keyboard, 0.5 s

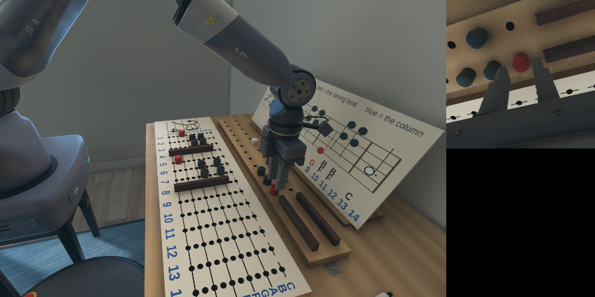R 130 342 441, 0 100 0, 27 0 -96, 30. Base. Camera 383, 1 50 86, 100 -1 0

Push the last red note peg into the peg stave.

> f19 s1
